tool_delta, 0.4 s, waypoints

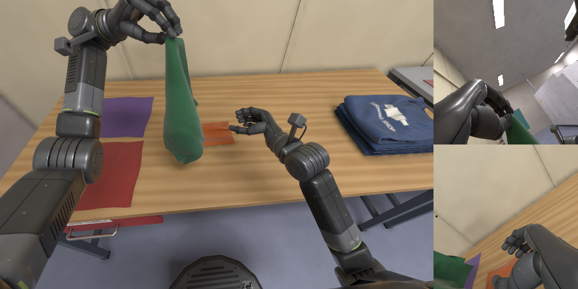R 61 377 400, -90 26 36, 37 0 93, 46, tips 15 17 124, 21 77 125, 4 78 125, -13 78 122, -27 80 109. L -90 143 388, 86 38 -33, -36 92 13, 0, tips 15 -46 121, 22 -57 125, 4 -55 124, -13 -51 122, -28 -53 110. Base. Head -6 49. Camera 1389, 0 77 63, 100 0 0

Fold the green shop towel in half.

R500500500500500500501t500500500i500499500m500499500r500499500l500499500 L501500500500502502500t502487495i498513495m500503499r500500500l500499500 B500500500
